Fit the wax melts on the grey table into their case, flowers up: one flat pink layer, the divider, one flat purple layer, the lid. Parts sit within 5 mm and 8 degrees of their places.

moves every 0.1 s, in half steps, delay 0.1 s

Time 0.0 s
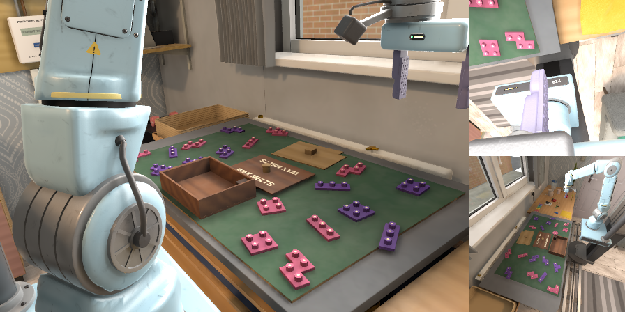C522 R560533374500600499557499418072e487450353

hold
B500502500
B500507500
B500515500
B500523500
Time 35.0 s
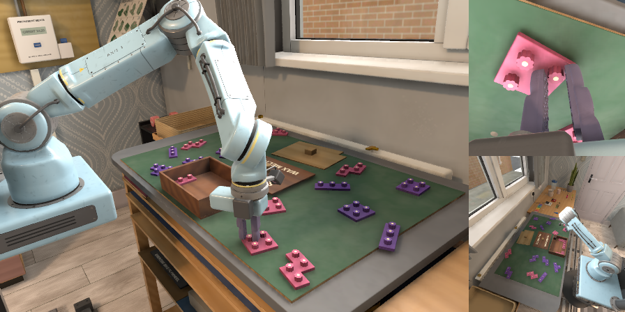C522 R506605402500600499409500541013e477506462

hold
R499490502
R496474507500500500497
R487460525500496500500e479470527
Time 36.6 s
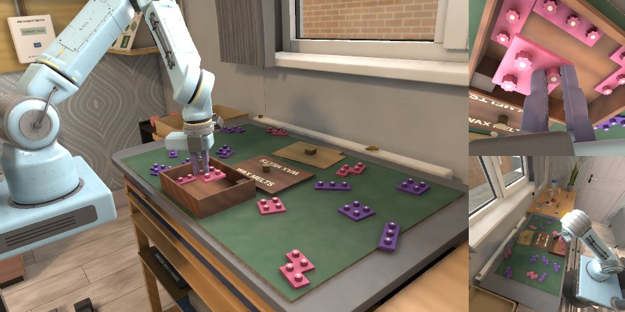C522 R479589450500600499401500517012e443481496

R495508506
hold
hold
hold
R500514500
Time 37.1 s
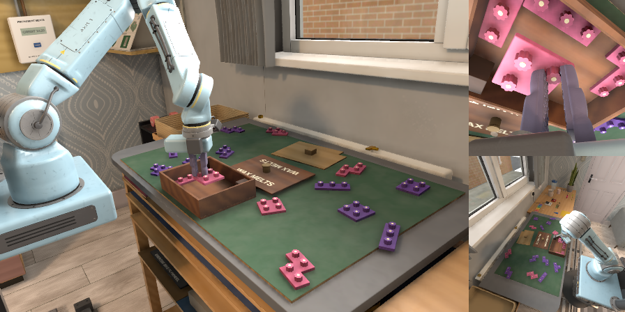C522 R478590451500600499401500517012e443482497

R500530500
R502542499
R500546500
R500538500
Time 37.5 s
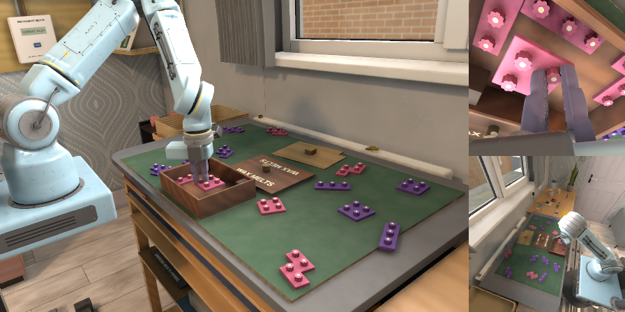C522 R478597450499600499401500517012e449487497

R499528498
R498516494
R499510490
hold
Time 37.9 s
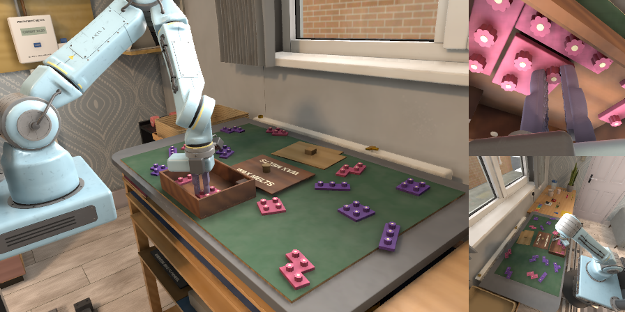C522 R478603449499600499401500517012e452490496

R499504498
hold
hold
R500502500500500500505
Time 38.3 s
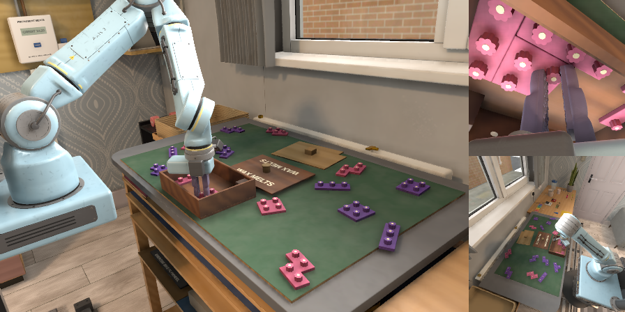C522 R478603449499600499401500517012e453490496

hold
hold
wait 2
R500498500
R502492499
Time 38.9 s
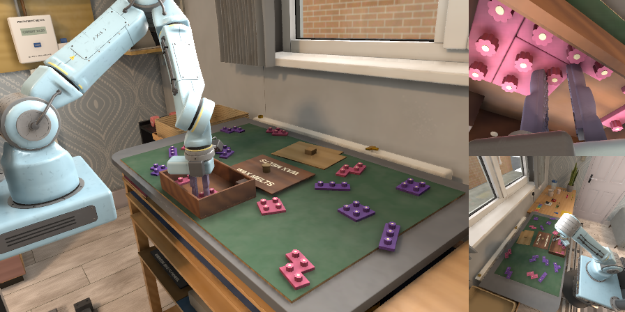C522 R478603449499600499401500517017e453490496

R504474499
R505454496500496500500e474470497
R515438481500486500500e476462482
R528434462500478500500
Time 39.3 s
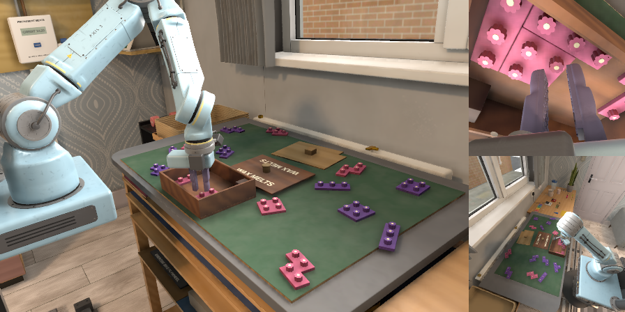C522 R479596448499600499401500514017e448484494

R540444444500470500500
R545460441500466500500
R546476438500464500500
R546484438500464500500
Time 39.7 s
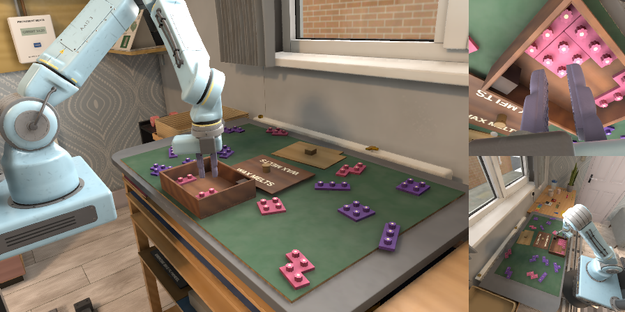C522 R488585437499600500400499491017e451479482

R548492437500462500500
R548496437499462498500
R548500437499464498500
R547502440500464500500
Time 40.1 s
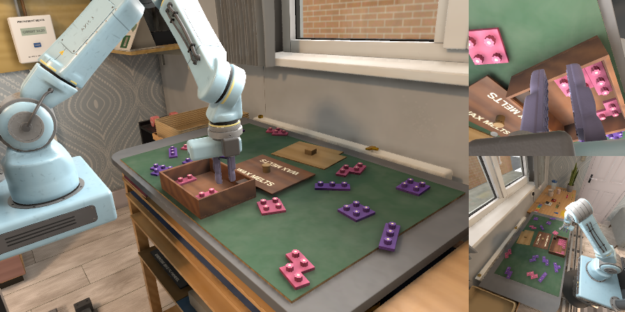C522 R498584423499600500407499464017e459480469

R549506439500464500500
R546508438499464498500
R546510438499464498500
R548514437500464500500e534534446
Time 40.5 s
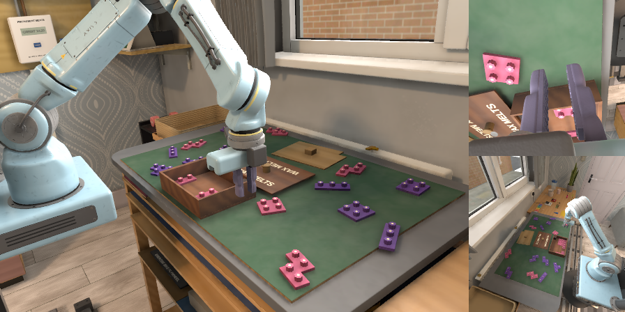C522 R508585410499600500420499439017e466485456

R548518437500464500500
R546520438499464498500
R546524438499464498500
R547528440499464498500
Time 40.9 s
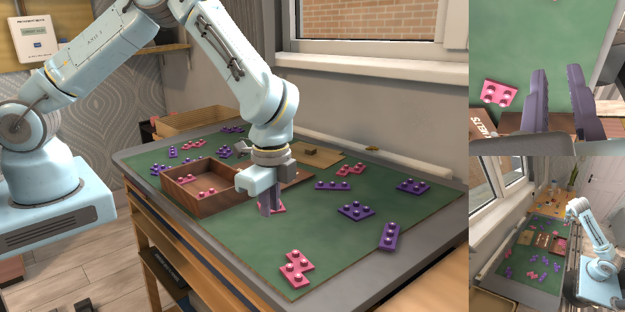C522 R518589396499600500440499420017e472494443

R543536443500466500500
R537540449500472500500
R524538470499482498500
R511532486499492498500
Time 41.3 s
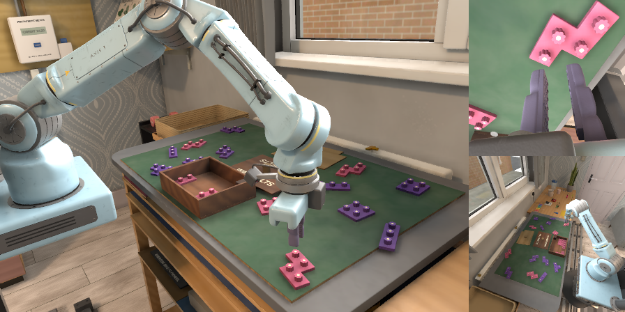C522 R527598385498600500460499408017e477504432

R503518495
hold
hold
hold
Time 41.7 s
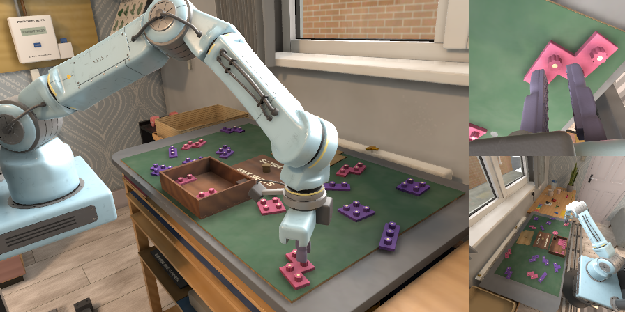C522 R528601384499600500462499407017e478505431

R501510502
R501518502
R501522502
R500518500
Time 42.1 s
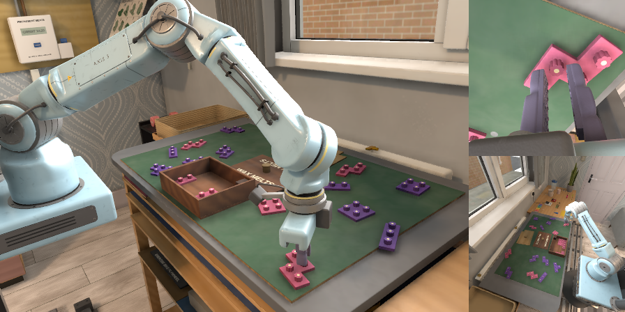C522 R528604384499600500462499408017e478507431

hold
hold
R500500500
hold
R500500500500498500493
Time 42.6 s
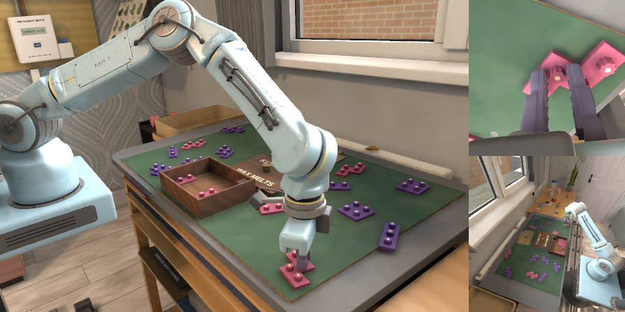C522 R528605384499600500462499407017e479508430

hold
hold
hold
R500498500
R497484503500502500497
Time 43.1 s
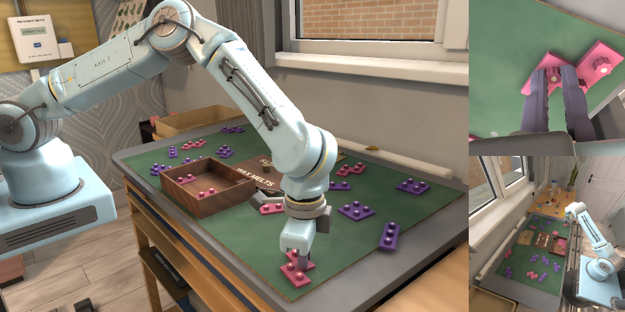C522 R528605384499600500463499407012e479508430

R492468509500506500500
R480454525500514500500
R470448545500524500500e479448554
R459452558500530500500
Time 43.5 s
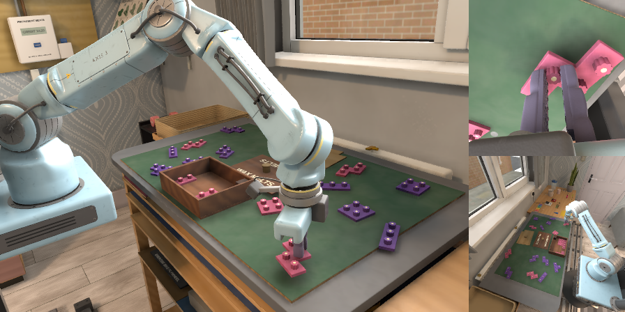C522 R525598388499600500455499410012e475499437

R453462564500534500500
R451470565501536502500
R449474568501536502500
R449480568500536500500
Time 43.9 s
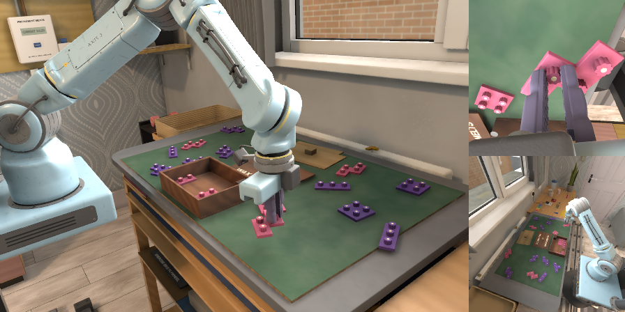C522 R514589404500600499432499427012e468488451

R449482568500536500500
R450486569501536502500e466474569
R451488567501536502500e466478569
R451490567500536500500
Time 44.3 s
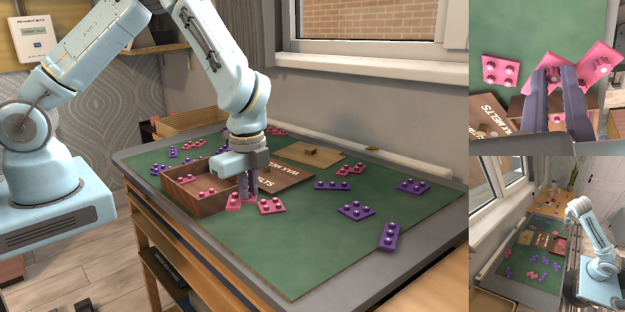C522 R503585418500600499414499449012e461482465

R449492568500536500500
R450494569501536502500
R451496567501536502500
R451498567500536500500
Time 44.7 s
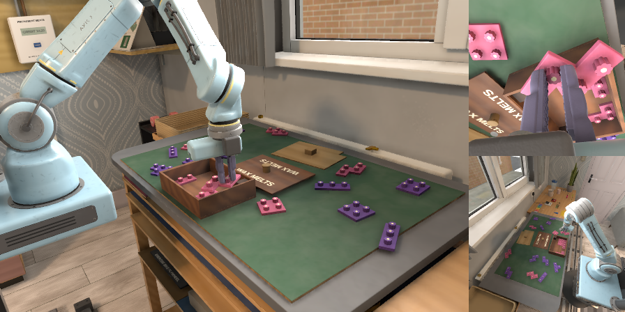C522 R493584431500600499404499471012e452478479

R451502567500536500500e456494561
R449506568500536500500e456500563
R451510567500534500500e456502561
R454514562502532499500e460506556
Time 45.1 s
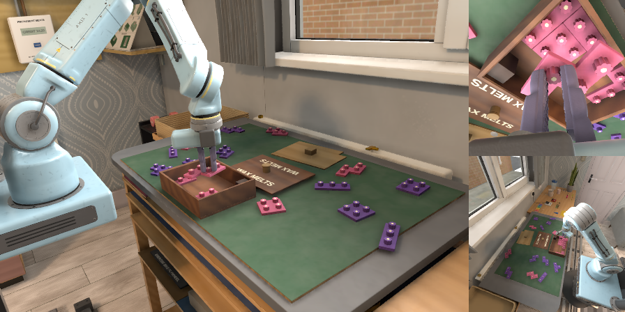C522 R481584447500600498400500501012e442477492

R458522554501530502500e469512549
R471526536501520502500e487516533
R485526519500510500500
R496516507
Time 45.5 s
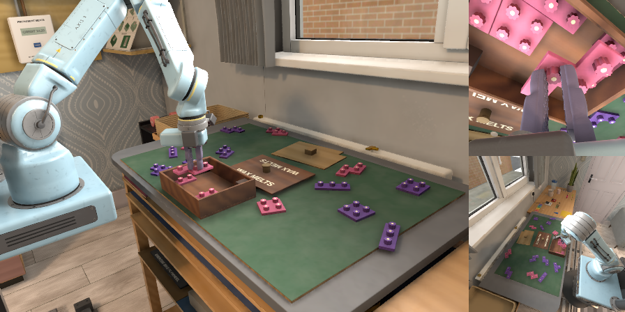C522 R474589456500600498401501517012e438480500

hold
hold
hold
hold
R499514498500502500500
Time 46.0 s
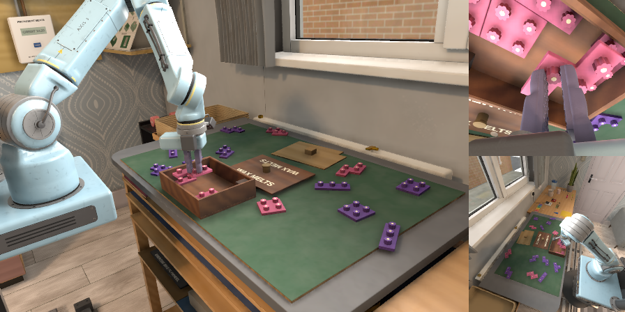C522 R474590456501600499401501517012e438480500

R501528498500504500500
R502540499500504500500
R500544500
R498540499
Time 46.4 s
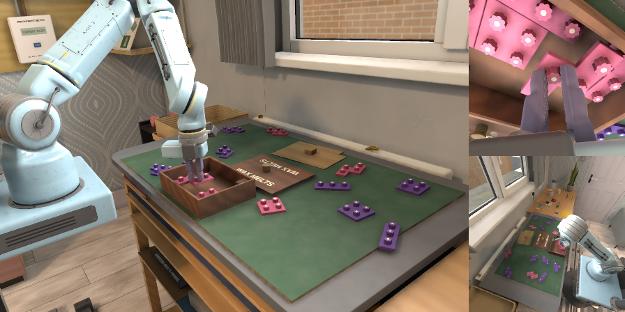C522 R474598456500600498402501519012e444486501

R499530498
R499516496
R496508495
R496504495
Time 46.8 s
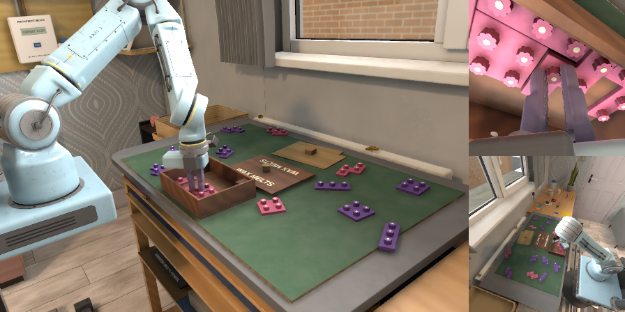C522 R474603455500600499402501519012e447489501

R499504496
hold
hold
R500502500500500500505
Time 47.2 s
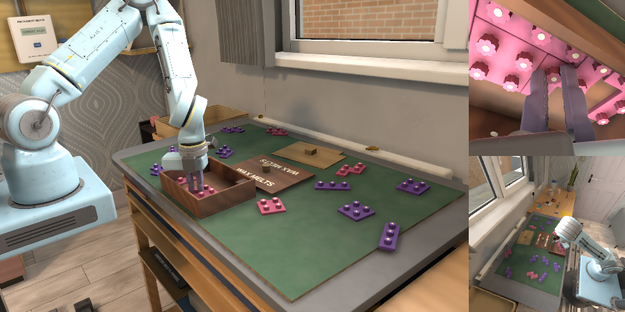C522 R474603454500600499402501519012e448489501

hold
hold
hold
hold
R500498500
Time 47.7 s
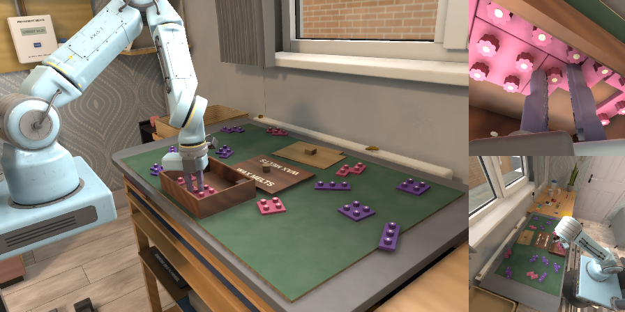C522 R474603454500600499402501519017e448490501

R502492499
R504474499
R508458498500502500500
R525448486500508500500
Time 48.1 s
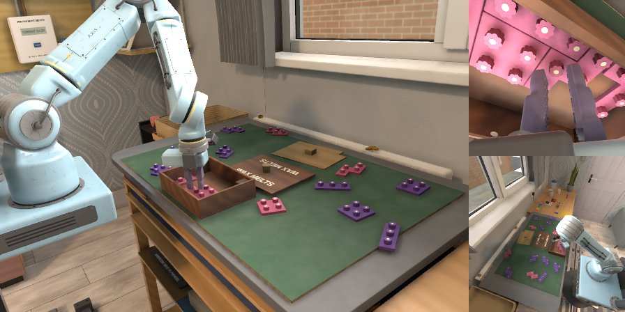C522 R475598454500600499402501520017e445486500

R548446471500514500500
R569460458500520500500
R582478452500524500500
R587496449500524500500
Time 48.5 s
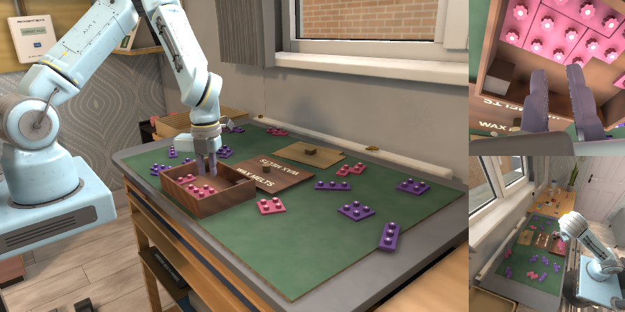C522 R491589445500600499406501535017e449486495

R584506447500524500500e563552475
R585516449500524500500
R582524452500524500500
R573532457502522499500
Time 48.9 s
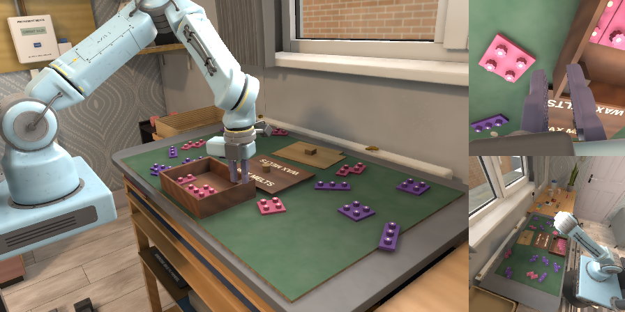C522 R507592435499600499413500550017e463498489

R560536465502518499500
R539534478499510498500
R517528488499504498500
R504516499
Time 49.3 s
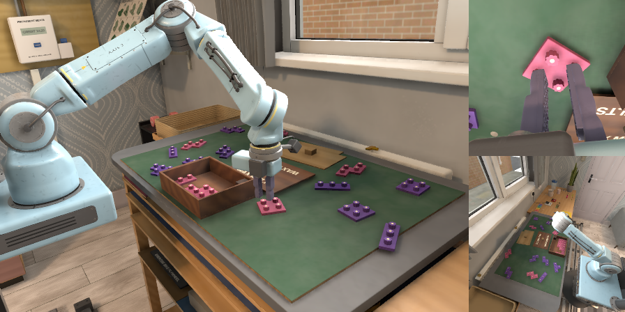C522 R516599430499600499418500557017e471507484

hold
hold
hold
R500510500
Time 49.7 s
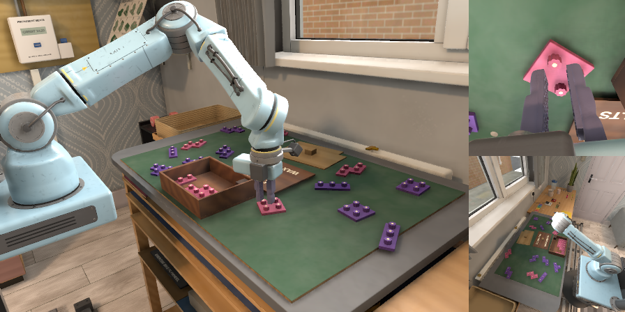C522 R516600430500600499418500557017e471507484

R500520500498502501500
R500522500
R500516500500500500500
R499508498
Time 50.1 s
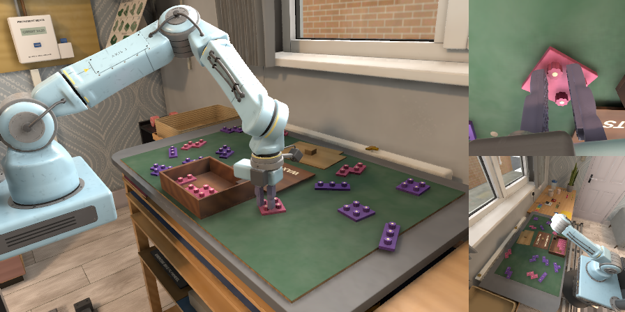C522 R516604430499600499419500558017e472510484

R500504500
hold
hold
R500500500500500500493
hold
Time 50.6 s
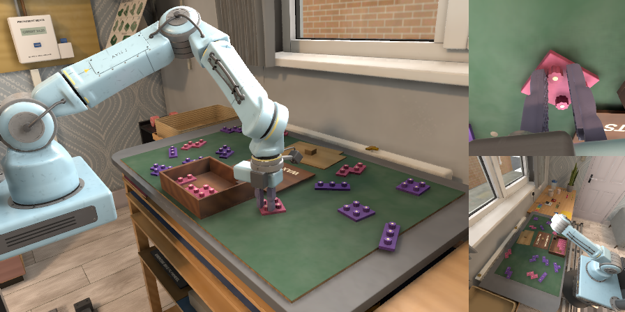C522 R516605430500600499418500558017e472510484

hold
hold
R500498500
R500482500500500500497
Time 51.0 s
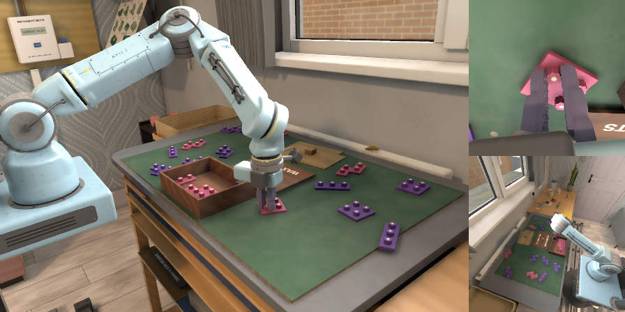C522 R516605430500600499418500558012e472510484

R497464503
R486442515500496500500
R476428530500490500500
R460428548500486500500e443438538
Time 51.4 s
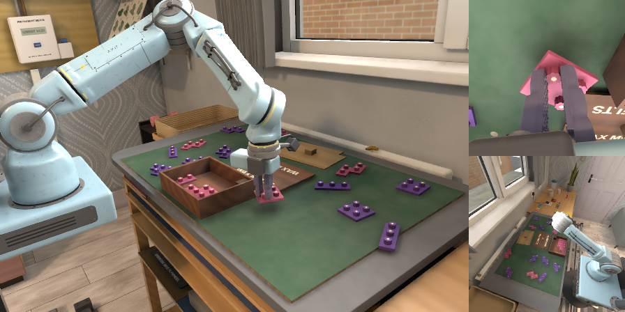C522 R513593433500600499416501555012e466501486

R447442560500482500500e435440547
R438462571500480500500e429446549
R433474577500478500500
R434486578501478502500
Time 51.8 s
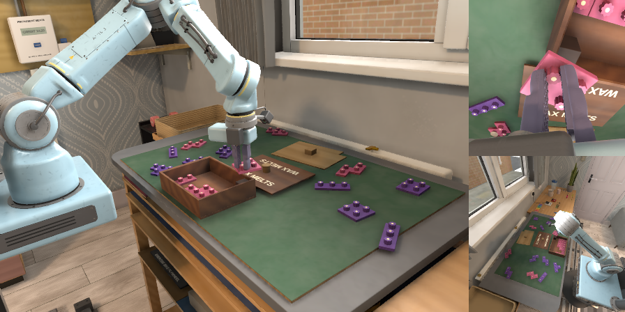C522 R498583450500600499408501540012e451489497

R432494579501478502500
R431506577500478500500
R433512577500478500500
R440520570501480502500e441494541
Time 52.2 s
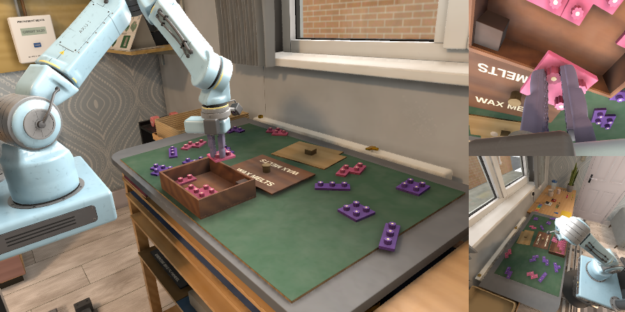C522 R485584465501600499404501527012e435482505

R448526562501482502500e455504537
R465528542500488500500e474506525
R481524520500494500500
R493516506
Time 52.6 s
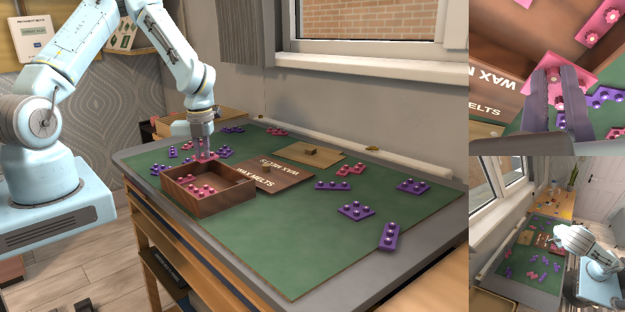C522 R477589474500600499402501517012e429483511

hold
R500500500
hold
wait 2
R502512499
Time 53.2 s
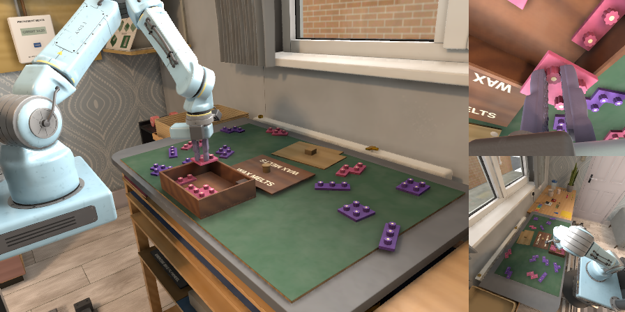C522 R477590474500600499401500517012e429484511

R502524499
R502536499
R500542500
R500536500
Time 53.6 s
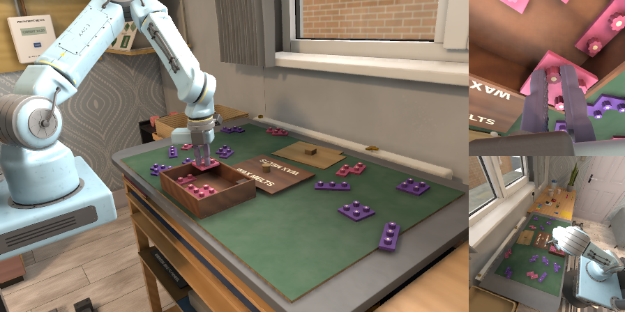C522 R477596474500600499401500517012e434489513

R498524501
R498512501
hold
hold
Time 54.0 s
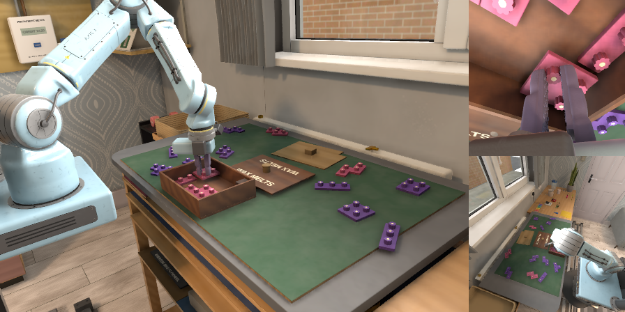C522 R477601474500600499401500517012e435491513

hold
R502502499
R502504501
R502506501
R500508500
